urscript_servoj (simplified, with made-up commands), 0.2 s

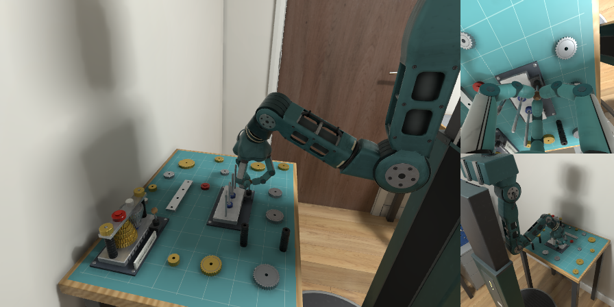R joints 11 -12 125 -24 -81 -144, 341 -95 55, 0 0 -100, -64 77 0, 12, tips 0 -14 137, 11 7 137, -13 8 136. Torso joints 723. Base. Camera 287 497 461, 16 -87 -47, -98 -20 3
servoj([0.1887, -0.2063, 2.1775, -0.4226, -1.4096, -2.5086])
rq_move(235)
set_thumb([0.000, -0.014, 0.137])
set_index([0.011, 0.007, 0.137])
set_middle([-0.013, 0.008, 0.136])
set_torso([0.723])
set_base([0.000, 0.000, 0.0000])

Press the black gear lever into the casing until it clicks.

servoj([0.1881, -0.2049, 2.1791, -0.4229, -1.4119, -2.5093])
rq_move(238)
set_thumb([0.000, -0.013, 0.136])
set_index([0.010, 0.006, 0.136])
set_middle([-0.013, 0.007, 0.135])
set_base([0.000, 0.000, -0.0002])
